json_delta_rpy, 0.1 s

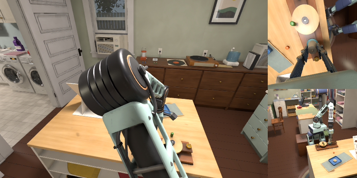R 454 4 119, -1 0 -100, -98 22 1, 34. Base. Camera 10 131 685, 85 -4 -52, -4 -100 0

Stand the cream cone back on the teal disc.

{"arm": {"position": {"x": 0.0, "y": -0.5, "z": -0.4}, "grip": 0.40}}
